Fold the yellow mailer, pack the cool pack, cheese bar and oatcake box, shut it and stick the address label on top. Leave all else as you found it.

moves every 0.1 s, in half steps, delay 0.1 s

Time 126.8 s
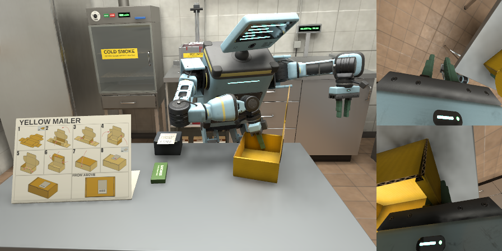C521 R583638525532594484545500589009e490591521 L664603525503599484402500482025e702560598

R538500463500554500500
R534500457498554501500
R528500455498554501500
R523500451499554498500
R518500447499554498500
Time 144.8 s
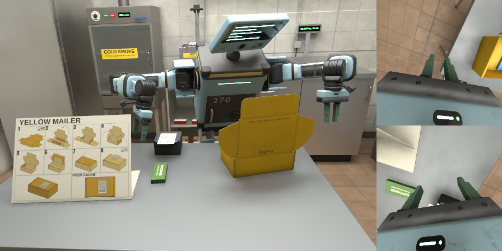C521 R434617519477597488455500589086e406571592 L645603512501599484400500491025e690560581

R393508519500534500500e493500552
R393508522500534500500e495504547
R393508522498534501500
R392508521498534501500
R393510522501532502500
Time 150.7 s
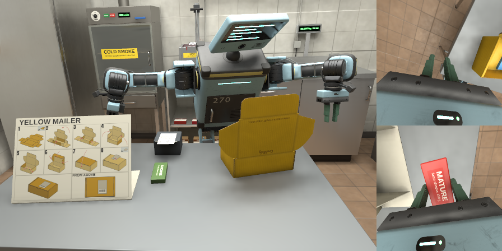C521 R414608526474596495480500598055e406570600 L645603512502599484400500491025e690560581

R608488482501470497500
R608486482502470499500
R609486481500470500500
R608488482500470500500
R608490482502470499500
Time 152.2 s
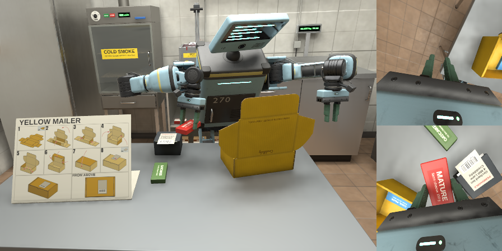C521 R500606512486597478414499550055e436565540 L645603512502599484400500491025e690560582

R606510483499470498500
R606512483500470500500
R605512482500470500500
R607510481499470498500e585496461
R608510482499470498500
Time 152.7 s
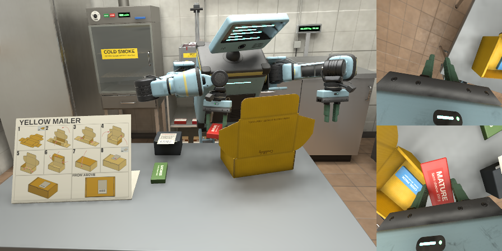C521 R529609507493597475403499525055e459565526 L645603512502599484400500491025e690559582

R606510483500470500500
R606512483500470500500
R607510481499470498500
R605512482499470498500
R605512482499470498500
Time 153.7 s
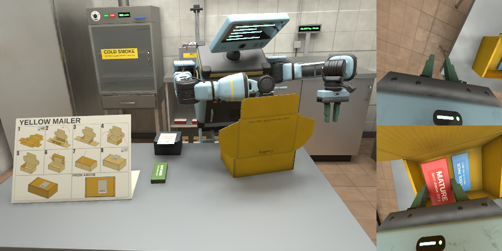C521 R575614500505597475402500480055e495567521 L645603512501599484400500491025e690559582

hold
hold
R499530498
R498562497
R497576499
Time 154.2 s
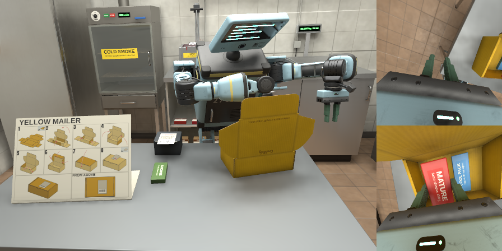C521 R575619500505597475402500481055e495571520 L645603512501599484400500491025e690559582

R499572498
R500570500
R500564500
R498548501
R500532500
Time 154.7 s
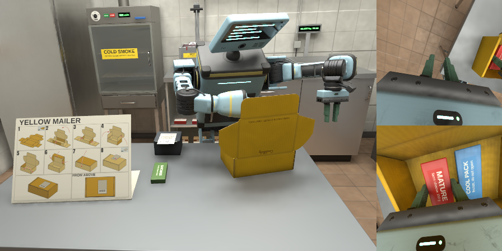C521 R574637500505597475402500481055e494580521 L645603512501599484400500491025e690559582

R500516500
R500504500500500500515
hold
hold
R500500500
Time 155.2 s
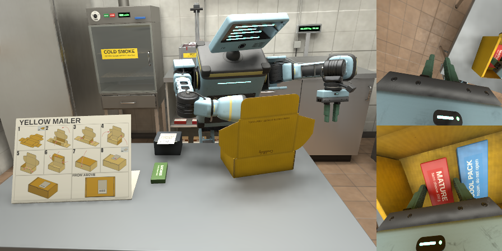C521 R574640500505597475402500481070e495581521 L645603512501599484400500491025e690559582

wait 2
R500456500
R500412500
R500392500
R491402501500500500516
R458430494500502500500
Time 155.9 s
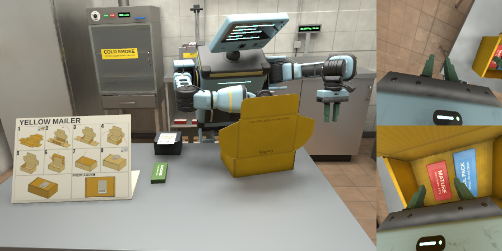C521 R574623500505597474402500481070e493570520 L645603512501599484400500491025e690559582

R423462488501504502500
R404486484501506502500
R398496486500506500500
R398502486500504500500
R398502486500504500500
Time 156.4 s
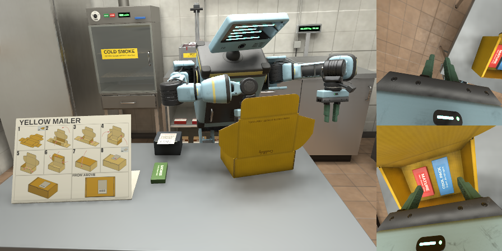C521 R552615496504596474401500485086e471569522 L645603512501599484400500491025e690559582

R396502484501506502500
R396502484501506502500
R398502486500506500500
R398504486500506500500
R398506483500506500500
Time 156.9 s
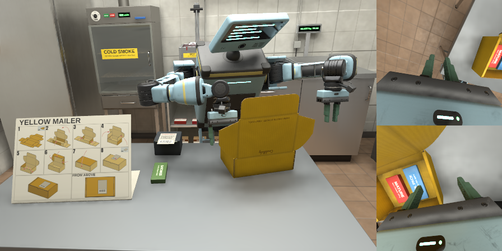C521 R524616492503596474401500489086e447570531 L645603512501599484400500491025e690559582

R398510483500506500500e431500548
R398512486 Le499504498
R398512486500504500500e437502553
R398514486501506502500
R399510485500506500500
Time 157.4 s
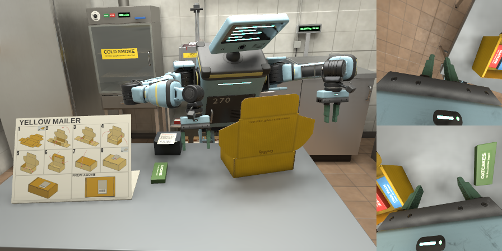C521 R497618488502596474400500494086e429571545 L645603512501599484400500491025e690559582

R399518487500506500500
R399514485500506500500
R399514485500506500500
R405514486500506500500
R440508492
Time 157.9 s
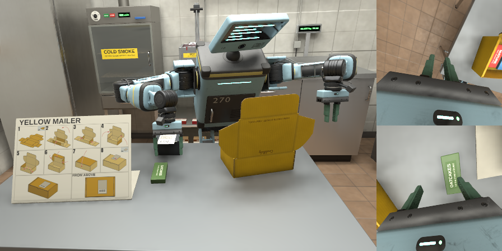C521 R470622484501597474400500499086e419573558 L645603512501599484400500491025e690559582

hold
hold
R502500499
R500506500
R500530500
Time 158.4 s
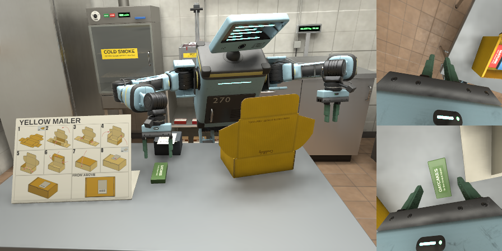C521 R465623483500597474400500500086e418573559 L645603512501599484400500491025e690559582

R502554499
R501564497
R501562497
R502550499e504510495
R500536500e502502496
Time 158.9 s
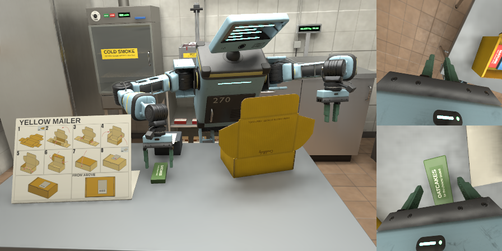C521 R465637483500597474400500500086e419578559 L645603512501599484400500491025e690559582

R500518500
hold
hold
R498500501500500500495
hold
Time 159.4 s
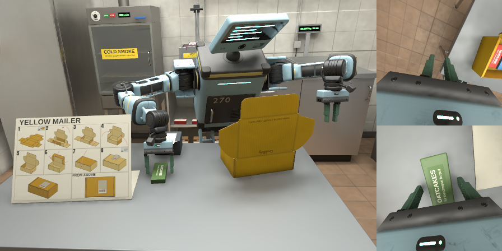C521 R465641483500597474400500500084e419578559 L645603512501599484400500491025e690559582

R500500500500500500495
hold
R500498500500500500495
hold
R500500500500500500495
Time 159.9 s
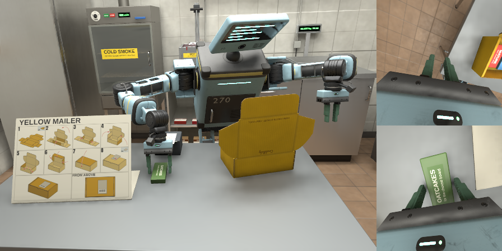C521 R465641483500597474400500500071e419578559 L645603512501599484400500491025e690559582

hold
R500500500500500500495
hold
R500500500500500500495
hold
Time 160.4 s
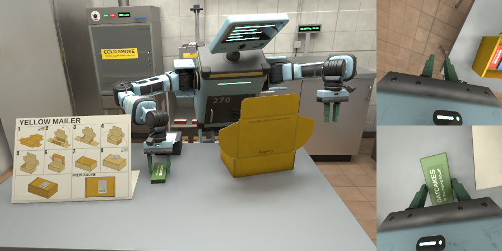C521 R465641483500597474400500500056e419578559 L645603512501599484400500491025e690559582

R500500500500500500495
hold
R500500500500500500495
R500500500500500500504
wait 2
R502458499
R502416499
R508396502
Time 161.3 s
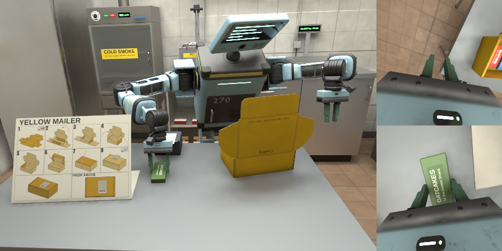C521 R465635482500596474400500500054e419575559 L645603512501599484400500491025e690559582

R519404507
R544418512501498502500
R568434520501496502500
R588452526500494500500
R598466529500492500500e530478461
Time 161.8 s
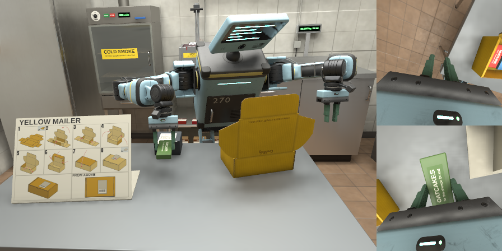C521 R476613486500597474400500498054e422570553 L645603512501599484400500491025e690559582

R602472532500492500500 Le500502500
R603472530502494499500
R605478529502494499500
R606478524500494500500
R606490519500492500500e569482445
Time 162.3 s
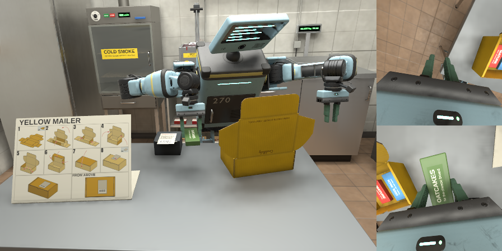C521 R504605494502597474400500492054e436566540 L645603512502599484400500491025e690560582

R607500514500492500500
R608510508500492500500
R609518503500494500500
R607526499499494498500
R605530496499492498500
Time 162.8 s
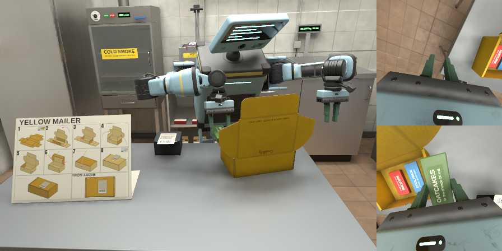C521 R533607497503597474401499486054e458565526 L645603512502599484400500491025e690559582

R604532494499492498500
R598530493500494500500
R562518496500496500500
R521506499
hold
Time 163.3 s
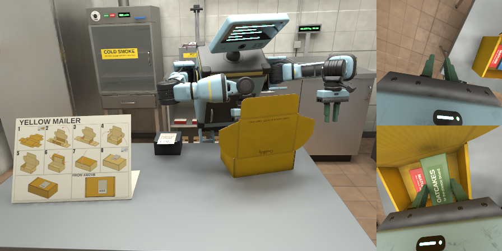C521 R555614496504597475402499480054e476568521 L645604512501599484400500491025e690559582

hold
hold
hold
R500526500
R500554500e497522499
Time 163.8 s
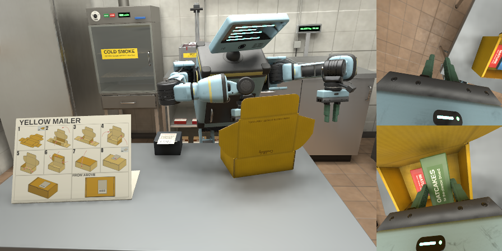C521 R555614496505597474402500480054e476569521 L645603512501599484400500491025e690559582

R500568500e496528501
R501566502
R501560502
R502554499
R500540500
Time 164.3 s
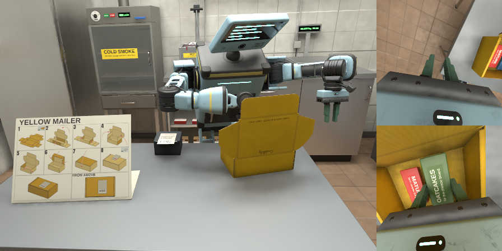C521 R555632496505597475402500480054e476577521 L645603512501599484400500491025e690559582

R500528500
R500514500
R500504500500500500517
hold
hold
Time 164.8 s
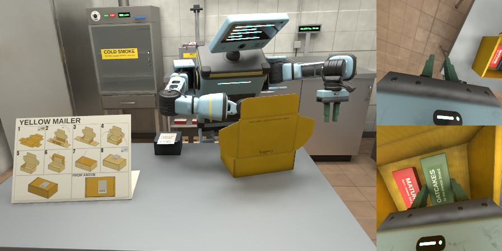C521 R555637496505597475402500480067e476579522 L645603512501599484400500491025e690559582

hold
hold
hold
R500454500 L463510498501498516496
R498410501 L427520495502498532500
R490394499503506498500 L413524495503498538500
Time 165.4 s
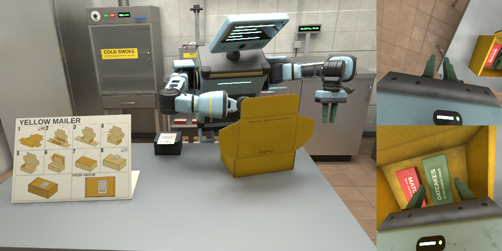C521 R555627496505597474402500480071e475574521 L637605512491598484401489490021e689561580

R473406499508512495495 L411524496503498538500
R442426495517526489500 L410524494503498538500
R416450495525540486495 L410524494503498538500
R403464494530546483500 L409522492502498539500
R400466493530548480495 L412522493502498539500e491524482
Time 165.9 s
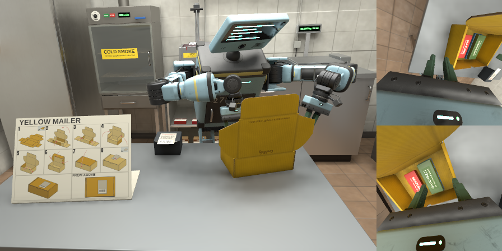C521 R538609495510599489401511508062e460568525 L614612510458590487411456488021e687567575

R400466493530548480500 L413524495503496541500
R400466493530546483495 L418522496502496537500
R405468493530546483500 L450516497501498523500
R414468489530546483495 L482504498
R429470482530546483500
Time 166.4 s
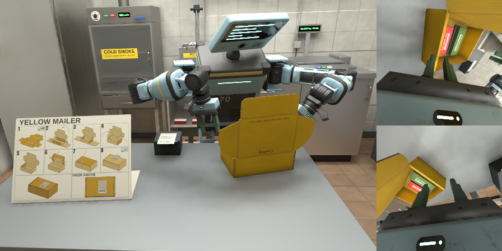C521 R512600493527596508418518554047e441569536 L598616509437577487425436485021e685573571

R446474473530546483495
R473482463530548483500
R499486451528548481495e514498488
R529492438528546481500e536500474
R550494430530546483497e555502464
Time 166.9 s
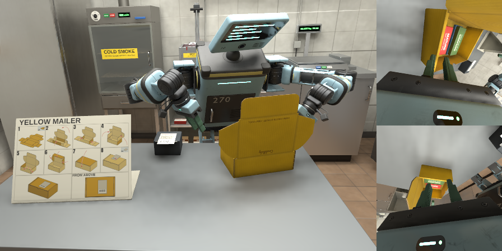C521 R508595481548586517452509587037e442569535 L598616509437577487425436485021e685574571

R565498424530546483500e569506460
R565500427527544483500e567504464
R543502453515528490500 Le499494498
R516502485505510497500
hold
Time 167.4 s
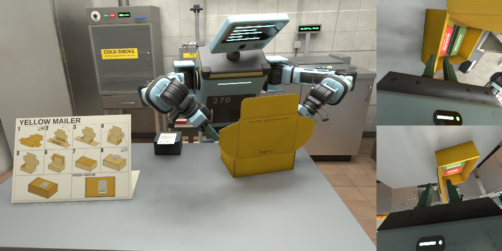C521 R520595467562577517480495598034e455570527 L598616509437577487425436485021e685573571

R500502500
hold
hold
hold
hold
hold
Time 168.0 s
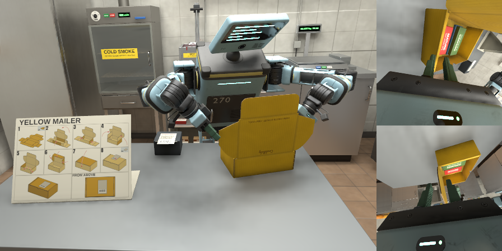C521 R520595467562576516480495598034e455570527 L598616509437577487425436485021e685573571

L501500502
hold
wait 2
R512514504 L496518498
R524530508497500499500 L495534496
R533538510 L496536498
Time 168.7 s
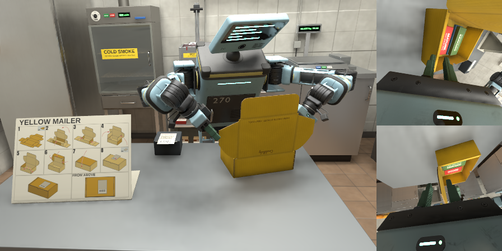C521 R522597468562577516480496598034e455572527 L597619509437577487425436485021e685574571

R530536509497502499500 L500526500
R531536511 L500520500
R528534510497500499500 L500518500
R518522505 L500512500
R506508501 L502512499502500499500
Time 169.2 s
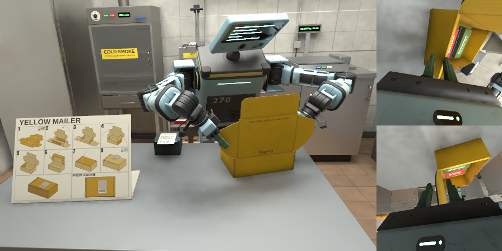C521 R530607471563577514480498598034e455577528 L597624509437576486425435485021e685577571

hold
R499502498500500500495 L500510500
hold
hold
hold
R500500500500500500495
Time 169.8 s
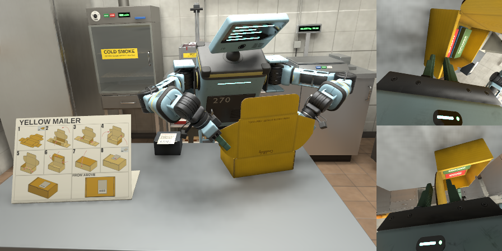C521 R530607471563577514480499598029e455577528 L597624509436576487425435485021e685577571

R500500500500500500495
R501500497500500500495
R501500497500500500495
R502500499500500500495
R500500500500500500495
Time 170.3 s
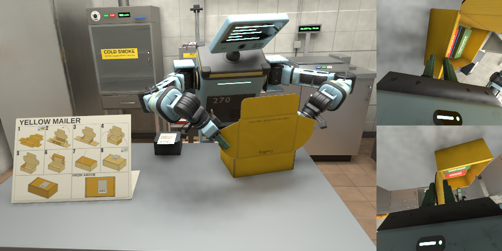C521 R530607471563577514480499598017e455577528 L597624509436576487425435485021e685577571

R500500500500500500495
R499500498500500500495
R499502498500500500497
R502502499502500499497
hold
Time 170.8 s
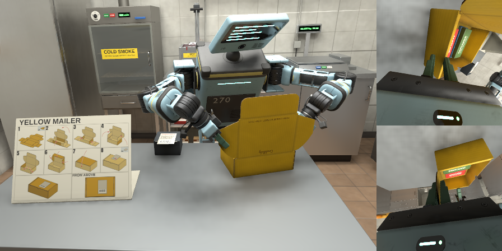C521 R530607471563577514480499598003e454577528 L597624509436576487425435485021e685577571

R500500500501500502497
hold
R500502500
R500502500500500500504
hold
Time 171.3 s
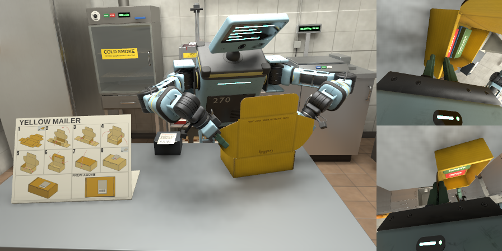C521 R530607471563576514481499598002e454577528 L597624509436576487425435485021e685577571

R500500500501502502500
R501502504501514502500
R502502511498528501500
R501502516498536501500
R501502516501536502500
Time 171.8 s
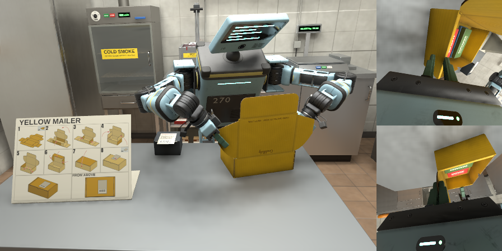C521 R530607472564576503495500600002e447577532 L597624509436576487425435485021e685577571

R501502516501534502500
R503502515501536502500
R503502515501536502500
R504502514501536502500
R506502513502536503500
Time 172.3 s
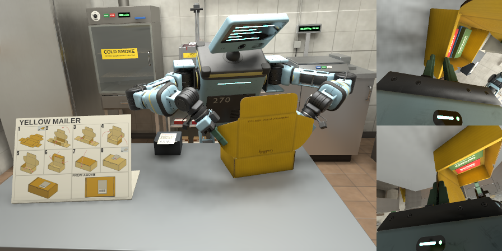C521 R530607476562576481529501596002e438576538 L597624509436576487425435485021e685577571

R506502513504534502500
R508502512504534502500e495480503
R509504513502536503500
R510504512502536503500
R512504514504534502512
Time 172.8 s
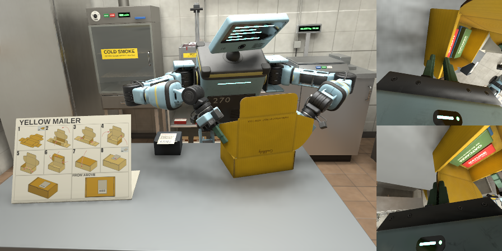C521 R532607480552576461559501580002e436572539 L597624509436576487425435485021e685577571

R514506517504534502500
R521510525504534502528
R530512528504534502500
R544514531506532501500
R560516533507528500500
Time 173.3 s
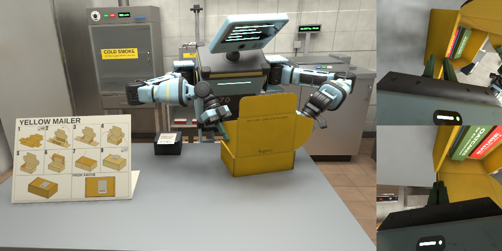C521 R535607484535575444584501554004e443571534 L597624509437576487425435485021e685577571

R562510522506526501500e579494456
R562508507504522502500e581490459
R562504493503516501500e578492466
R557500477
R548500464
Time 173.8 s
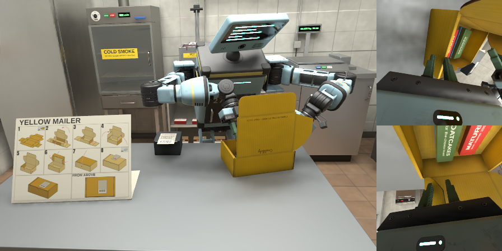C521 R551609488524576440593500536031e462570525 L597624509437576487425435485021e685577571

R532500458
R520500461
R510500475
hold
R499500496
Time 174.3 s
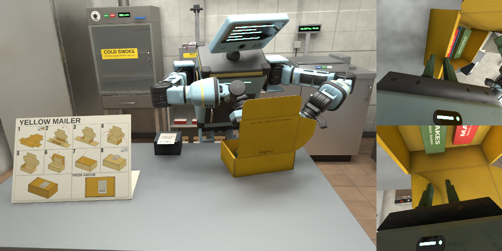C521 R558609480524577440593500537030e468571523 L597624509436576487425435485021e685577571

hold
R497500502500502500500 L503504501
R479498533500508500500 L516472502506494498500
R458496568500514500500 L531436504513486501513
R443492580e452488517 L547426505522474505500e519464528
R435492576502504499500 L557442506532462505500
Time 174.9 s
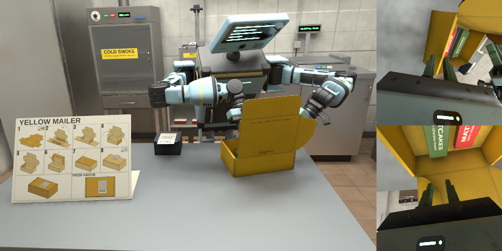C521 R552608489520577439595499531031e462569525 L602615509437576487427436476029e687572575

R435498561513500494500 L560454504538458506500
R443506544526496488495 L559456502538456506500
R459514522537492480500 L554458498538456506500
R473518503545492473495 L551460493538458506500
R482520490548492471495 L542466487536458508500
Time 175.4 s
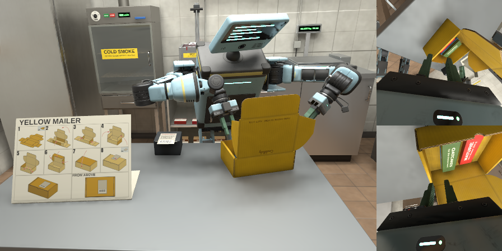C521 R538609500531584456593483532023e443573534 L617603510437577488450448430034e691567582

R484518487548490471500 L532470479536458508500
R484518487548490471500 L519476471538458506500
R482518488548492471500 L507482460538456506500
R483518489545492471500e494530509 L494490447538456506500e476480456
R486516490542492473500e501530504 L483494437536456508500e466478448
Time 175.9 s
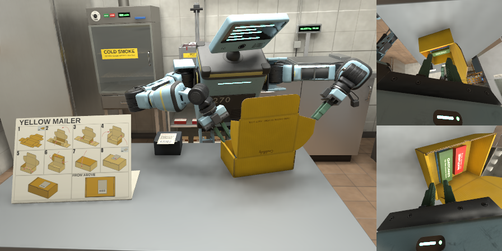C521 R533614497555583498582447522020e438581539 L623596502437577488488476404034e688564576

R493510493527496483500e504518499 L475498433535456506500
R499504498510498493500 L475500435533460507500
L484500460521476503500
L496502486507490500500
L502500499500498500500
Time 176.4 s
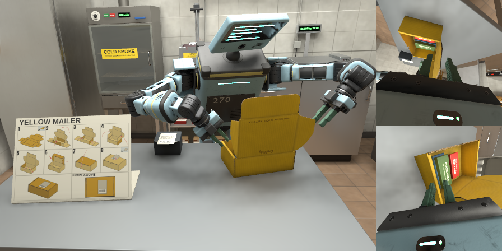C521 R532616496563576513575435515020e438583539 L618596488437577489519502402034e680561565

R500500500 L501500502
R500504500 L497502499
R499518506501502502500 L486516497
R500534512501504502500 L476530496503502501500
R501534509 L471538495
